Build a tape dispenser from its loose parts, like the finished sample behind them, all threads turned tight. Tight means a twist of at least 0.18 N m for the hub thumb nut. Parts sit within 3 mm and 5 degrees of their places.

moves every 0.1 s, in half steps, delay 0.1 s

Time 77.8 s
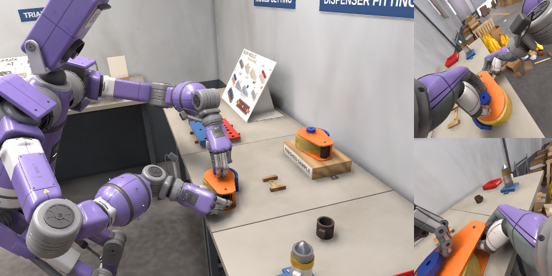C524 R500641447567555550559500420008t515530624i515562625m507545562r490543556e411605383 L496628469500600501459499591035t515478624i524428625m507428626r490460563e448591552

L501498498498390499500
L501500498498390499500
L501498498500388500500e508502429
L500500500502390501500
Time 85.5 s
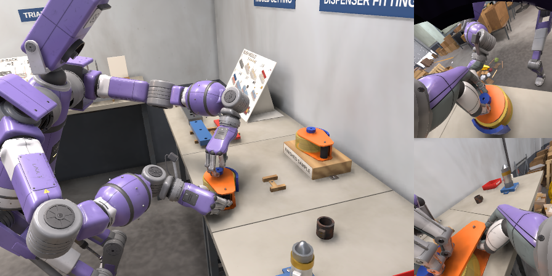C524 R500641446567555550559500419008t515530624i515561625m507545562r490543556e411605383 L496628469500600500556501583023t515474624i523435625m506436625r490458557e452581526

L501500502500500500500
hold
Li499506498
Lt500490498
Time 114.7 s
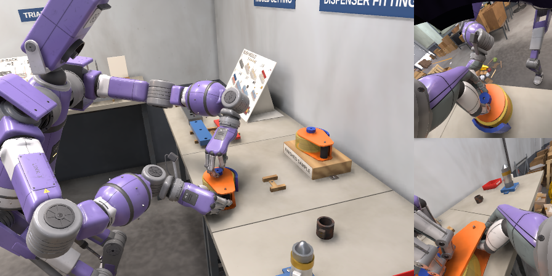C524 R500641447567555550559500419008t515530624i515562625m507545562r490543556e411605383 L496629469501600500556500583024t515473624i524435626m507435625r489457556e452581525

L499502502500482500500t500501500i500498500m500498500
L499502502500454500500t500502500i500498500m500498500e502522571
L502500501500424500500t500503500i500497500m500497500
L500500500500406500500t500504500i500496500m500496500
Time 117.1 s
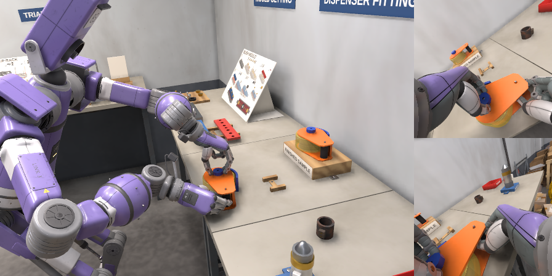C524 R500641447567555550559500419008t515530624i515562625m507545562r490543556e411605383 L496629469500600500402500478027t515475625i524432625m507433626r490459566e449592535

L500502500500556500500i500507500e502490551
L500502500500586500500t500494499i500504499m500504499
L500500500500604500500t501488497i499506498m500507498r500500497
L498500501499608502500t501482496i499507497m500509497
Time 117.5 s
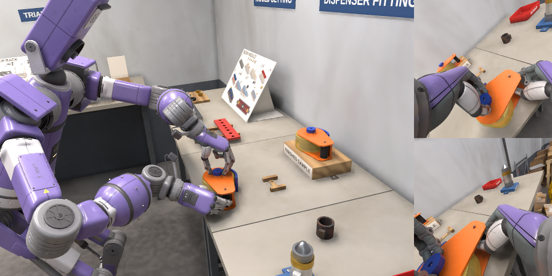C524 R500641446567555550559500419008t515530624i515562625m507545562r490543556e411605383 L497629469500600501401500515027t515476625i524435626m506434626r490459566e449591544

L498500499499608502500t501481495i498510497r500500497
L500500500500604500500i498511497m500508497r500500497
L502500501498604499500
L501500502498602501500r500500497
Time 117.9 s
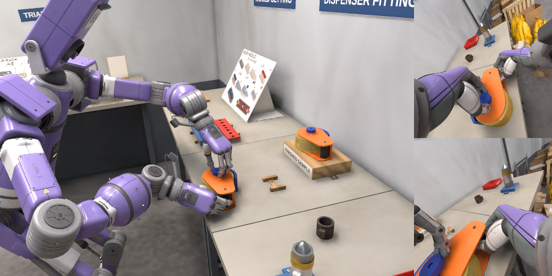C524 R500641447567555550559500419008t515530624i515562625m507545562r490543556e411605383 L496629469500600502439499579023t516474624i524434626m506436625r490459562e448589554

L501500502499606502500r500500497
L500500500500606500500
L500498500500602500500r500499497
L500500500500590500500
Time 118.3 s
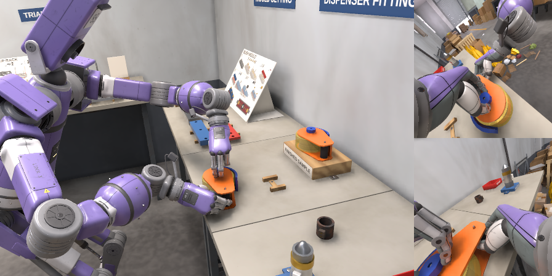C524 R500641447567555550559500420008t515530624i515561625m507545562r490543556e411605383 L497629469501600501508499600023t516474624i523434626m507436625r490459559e450587544

L500500500500576500500
L500498500500544500500r500499499
Lt501486496i499509497m499507497
Lt501488497i499508498m499506498r500498499
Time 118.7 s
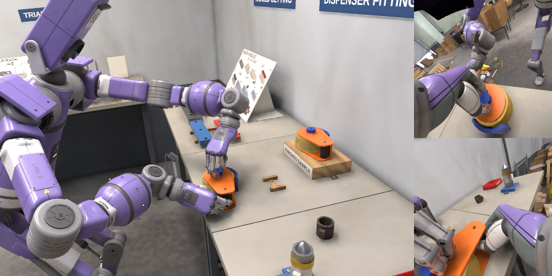C524 R500641447567555550559500419008t515530624i515561625m507545562r490543556e411605383 L496629469500600500556500583023t515474624i523435626m507436625r490458556e452581525

hold
hold
Lt501491498i499506498m500504498
L499500502500498500500t500497499i500502499m500502499
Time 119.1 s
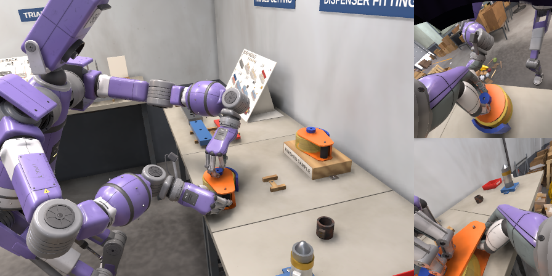C524 R500641447567555550559500419008t515530624i515561625m507545562r490543556e411605383 L497629469500600500557500582024t515474624i524434626m506436625r490456555e452581525

L499500502500492500500t500501500i500499500m500499500
L500500500500482500500t500501500i500499500m500499500
L500500500500454500500t501502500i500498500m500498500e500522571
L499500502500428500500t501502500i500498500m500498500
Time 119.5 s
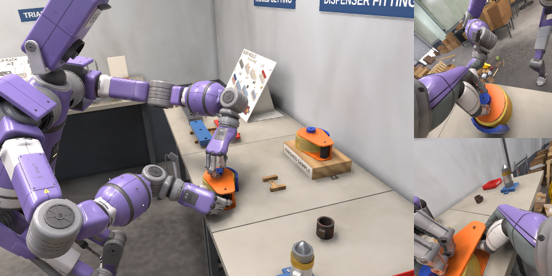C524 R500641447567555550559500419008t515530624i515561625m507545562r490543556e411605383 L497629469500600500549500587027t514476624i524433626m506434626r490456555e452582528

L499500502500408500500t501504500i500495500m500495500r500501502
L498500499500398500500t500502500i500496500m500495500r500501505
L498500499498398499500m501496499r500501505
L498500499498400499500i500499500m501499500r500501505
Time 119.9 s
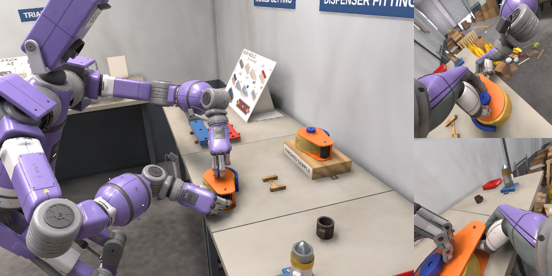C524 R500641446567555550559500419008t515530624i515561625m507545562r490543556e411605383 L497629469501600502486498599035t515478624i524428626m506429626r490457559e450587547

L498500499498398499500r500501505
L499500498498396501500i500501500r500501504
L501500498498394499500r500502504
L502500499500392500500r500501502
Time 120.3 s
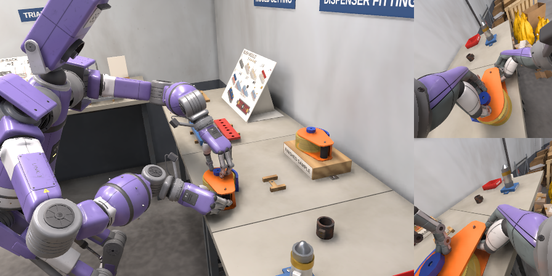C524 R500641446567555550559500419008t515530624i515561625m507545562r490543556e411605383 L496629469500600501424499565035t515479624i524428626m507428626r490459564e448588554

L502500499500388500500
L502500499500388500500
L500500500501400498500
L498500499502438501500e503496447
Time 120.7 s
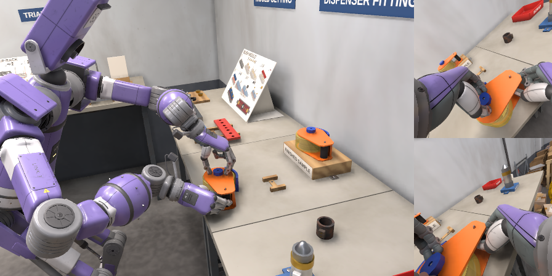C524 R500641447567555550559500419008t515530624i515561625m507545562r490543556e411605383 L497629469500600499400500494035t515478624i524429626m507429626r490460566e449591542

hold
hold
hold
L500500500t500496500i500505500m500505500
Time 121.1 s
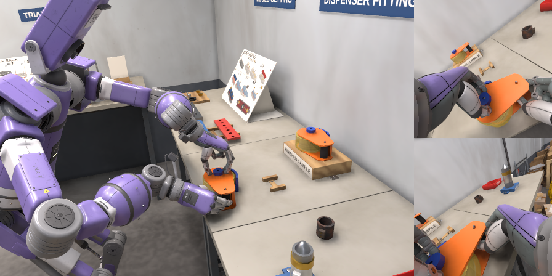C524 R500641447567555550559500419008t515530624i515561625m507545562r490543556e411605383 L496629469499600500403499476035t515478624i524429626m507429626r490460566e450591535

L500500500500502500500t500495500i500506500m500506500
Li500506500m500506500
L500500500500506500500t500496500i500501499m500506499
L500500500500514500500t500498499i500503499m500502499
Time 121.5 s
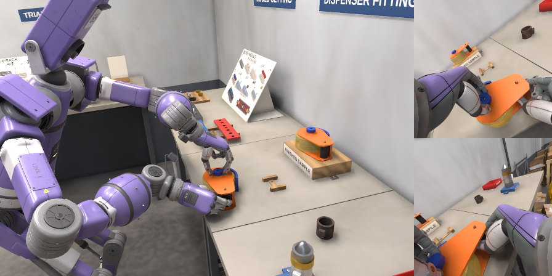C524 R500641447567555550559500419008t515530624i515561625m507545562r490543556e411605383 L496629469500600500403500477027t515475624i524433626m507434626r490460566e450591535

L500500500500526500500t501491498i499507498m499504498r500500498
L500500500500556500500t501484496i499510498m499507497r500500497
L500500500500586500500t500487497i499508498m500506498
L499500502500604500500t500487497m500506498r500500497
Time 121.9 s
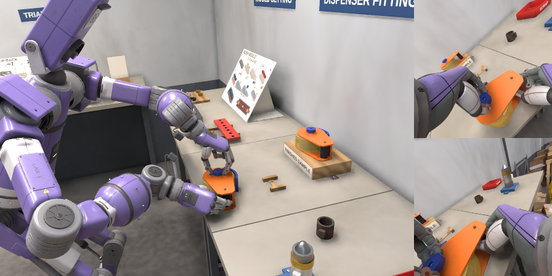C524 R500641446567555550559500419008t515530624i515561625m507545562r490543556e411605383 L497629469499600501400499507024t516474624i524434625m506435625r490460564e450591540

L499500502500608500500t500485496i498509498m500506498r500500497e493486567
L500500500500606500500t500483495i498510497m500507497
L500500500498604501500t501482495m500508497r500500497
L500500500498604501500t501483495
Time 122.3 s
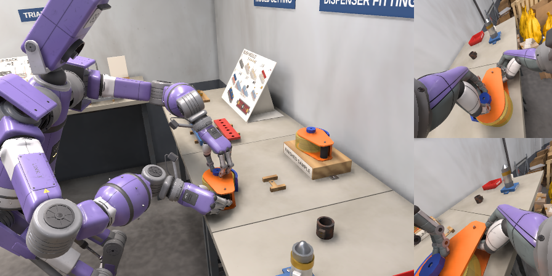C524 R500641447567555550559500419008t515530624i515561625m507545562r490543556e411605383 L496629469500600502431499572023t515473624i524434625m506435625r490460560e449589553

L501500502498604501500r500499497
L502500501500604500500
L500500500500606500500
L500500500500602500500i499511497r500499499
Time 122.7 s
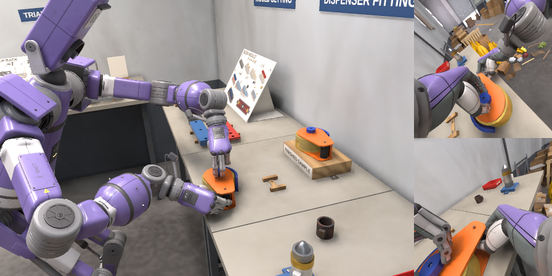C524 R500641447567555550559500419008t515530624i515561625m507545562r490543556e411605383 L496629469500600501498499600023t515473624i524434625m506435625r490459557e450588549

L500500500500592500500
L500500500500576500500
L500498500500544500500r500499499
hold
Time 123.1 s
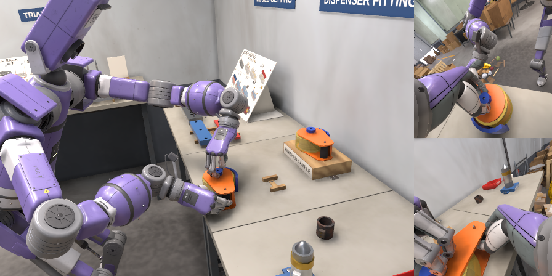C524 R500641447567555549559500419008t515530624i515561625m507545562r490543556e411605383 L496629469500600500554500584023t515473624i525435625m506435625r490458557e452582528

hold
hold
Li498510497
L500500500t500492498i499505499m500504499
L500500500500498500500t500501500i500499500m500499500
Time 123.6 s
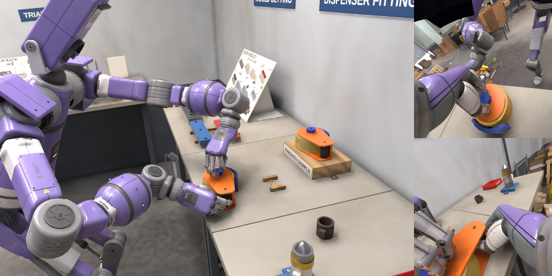C524 R500641447567555550559500419008t515530624i515561625m507545562r490543556e411605383 L496629469500600500557500583023t515473624i525434625m506435625r490457556e452581525

L499500502500492500500
L499500502500482500500t500501500i500498500m500498500
L502500501500454500500t500502500i500498500m500498500e500522573
L502500501500424500500t501503500i500497500m500497500
